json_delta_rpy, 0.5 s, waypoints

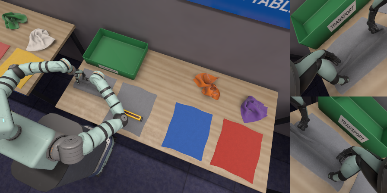R 468 -85 55, -46 14 -88, 89 0 -46, 46, tips 13 10 104, 18 69 105, 4 69 105. L 467 77 55, -46 -14 -88, -89 0 46, 46, tips 13 -9 105, 18 -69 105, 4 -68 105. Base. Camera 170 -551 1122, 32 13 -94, 38 -93 0

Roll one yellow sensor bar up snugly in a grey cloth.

{"right": {"position": {"x": -25.2, "y": 0.4, "z": -6.1}, "rotation": {"roll": 0.1, "pitch": -27.7, "yaw": -0.1}, "grip": 0.58, "thumb": {"thumb_x": 0.3, "thumb_y": 0.3, "thumb_z": -0.1}, "index": {"index_x": 0.0, "index_y": 0.1, "index_z": 0.0}, "middle": {"middle_x": 0.0, "middle_y": -0.3, "middle_z": -0.1}}, "left": {"position": {"x": -24.8, "y": -0.9, "z": -6.1}, "rotation": {"roll": -0.4, "pitch": -27.3, "yaw": 0.2}, "thumb": {"thumb_x": 0.1, "thumb_y": -0.1, "thumb_z": 0.0}, "index": {"index_x": -0.2, "index_y": 0.3, "index_z": -0.1}, "middle": {"middle_x": 0.0, "middle_y": -0.1, "middle_z": 0.8}}, "base": {"forward": 0.2, "left": 0.0, "turn_left": 0.0}}
